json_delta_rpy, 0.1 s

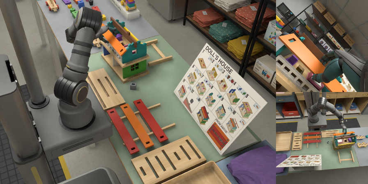R 371 378 205, 59 3 -81, 81 6 59, 37, tips 13 14 105, 20 63 105, 6 63 105. Base. Camera -86 -856 1103, 32 64 -70, 90 -44 0

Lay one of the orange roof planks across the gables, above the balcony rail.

{"arm": {"position": {"x": 0.4, "y": 0.0, "z": -0.7}, "grip": 0.27}}
